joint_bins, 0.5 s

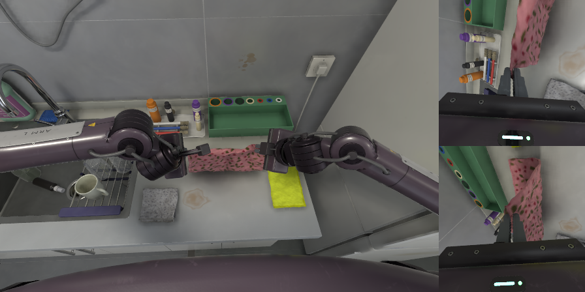R joints 22 60 -41 127 -45 -41 30, 471 -143 188, 58 29 -76, -82 20 -54, 3. L joints 74 43 -94 123 -64 -51 -111, 469 88 188, 59 -11 -80, -81 -8 -58, 4. Torso joints 822. Base. Camera 127 -4 721, 56 -3 -83, -5 -100 0

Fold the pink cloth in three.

99 143 114 137 171 125 100 12 112 132 112 136 150 113 119 13 128 128 128 128
